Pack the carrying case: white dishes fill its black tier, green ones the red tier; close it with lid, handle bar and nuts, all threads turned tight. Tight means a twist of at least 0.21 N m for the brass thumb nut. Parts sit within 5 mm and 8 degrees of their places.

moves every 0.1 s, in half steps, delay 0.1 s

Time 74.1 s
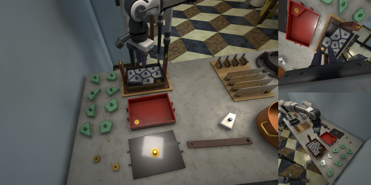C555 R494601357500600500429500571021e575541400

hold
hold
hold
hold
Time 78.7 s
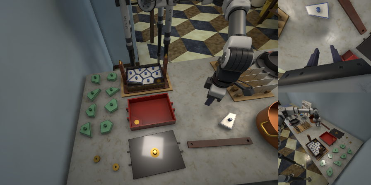C555 R564628324501600499452500412038e586555410

R393500565502506502494
R391500565500506502500
R391500565500504502500
R393502565502506502500
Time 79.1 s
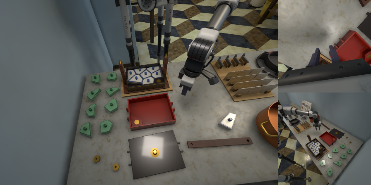C555 R542628338501600499448500414032e587551414

R391502565502506502496
R391500565500506500500
R391500565500504500500
R393502563502504502500
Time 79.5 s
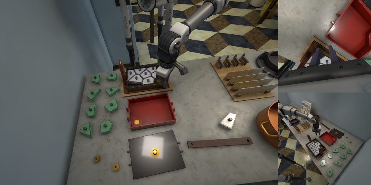C555 R519628351501600499445500417028e584547411

R393502563502504502500e470500449
R397504563500504502500e461502444
R404506560e457502443
R419510550e455504445
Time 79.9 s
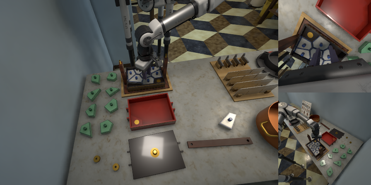C555 R496629365500600500443500418028e578546400

R434512540e458508451
R453518530502502500500
R468522520
R483516510
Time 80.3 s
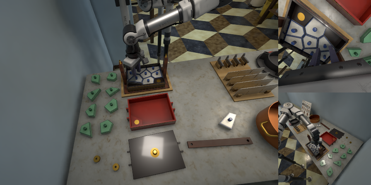C555 R484632372501600500442500418028e569547390

R494506503
hold
hold
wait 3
R502518502
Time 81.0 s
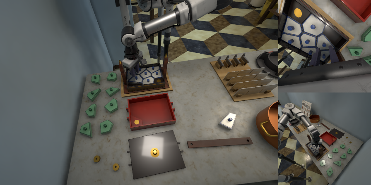C555 R482634373501600500442500419028e567548387

R502536502
R502540502500500502500
R502534500
R502528502
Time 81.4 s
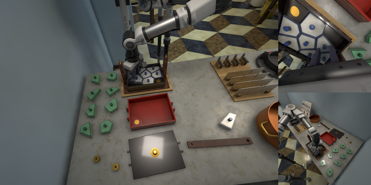C555 R483639373500600500442500419028e567552386

R500522502
R500512500
R500504500
hold
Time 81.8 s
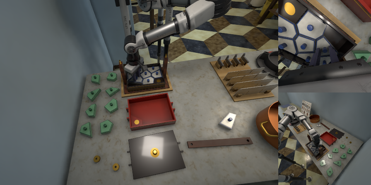C555 R483644374500600500442500419028e567554386

R500500500500500500472
hold
hold
hold
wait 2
